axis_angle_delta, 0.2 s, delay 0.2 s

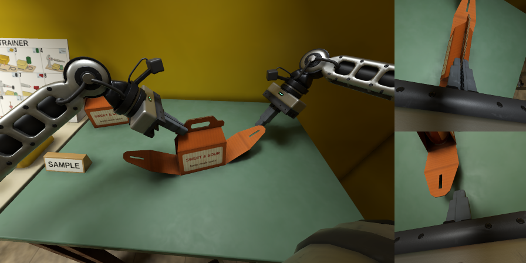R 392 -381 874, 9 51 -85, 99 -16 0, 0. L 403 -119 939, -11 -70 -71, -99 15 1, 3. Base. Head -24 42. Camera 117 -34 1195, 68 -30 -67, -41 -91 0

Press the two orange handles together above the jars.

right position: -2.9 -0.2 -0.8; rotation: -0.99 0.14 -0.01 1.1
left position: 0.0 0.0 -0.7; rotation: 0.41 -0.82 -0.39 0.1; gripper: 0.3
base: 0.0 0.0 0.0
